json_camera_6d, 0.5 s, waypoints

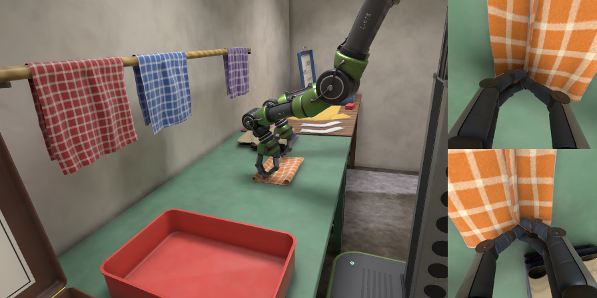R 273 28 1320, -3 92 39, -89 -20 40, 0, tips 0 -5 144, 12 5 147, -12 -3 143. L 174 103 1136, -3 92 39, 89 20 -40, 0, tips 0 6 144, 12 -3 146, -12 -3 145. Base. Camera 521, -10 -94 -33
{"right": {"position": [0.273, 0.028, 1.320], "rotation": [-0.447, 0.337, -0.829, -0.894, -0.196, 0.402], "gripper": 0.000, "thumb": [0.000, -0.005, 0.144], "index": [0.012, 0.005, 0.147], "middle": [-0.012, -0.003, 0.143]}, "left": {"position": [0.174, 0.103, 1.136], "rotation": [0.446, -0.334, 0.830, 0.894, 0.200, -0.400], "gripper": 0.000, "thumb": [0.000, 0.006, 0.144], "index": [0.012, -0.003, 0.146], "middle": [-0.012, -0.003, 0.145]}, "base": [0.000, 0.000, 0.000]}

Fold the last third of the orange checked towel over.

{"right": {"position": [0.279, 0.031, 1.317], "rotation": [-0.439, 0.343, -0.831, -0.898, -0.199, 0.392], "gripper": 0.000, "thumb": [0.000, 0.022, 0.126], "index": [0.012, -0.021, 0.133], "middle": [-0.012, -0.018, 0.133]}, "left": {"position": [0.181, 0.106, 1.133], "rotation": [0.438, -0.341, 0.832, 0.899, 0.191, -0.395], "gripper": 0.000, "thumb": [0.000, -0.020, 0.127], "index": [0.012, 0.020, 0.133], "middle": [-0.012, 0.019, 0.132]}, "base": [0.000, 0.000, 0.000]}
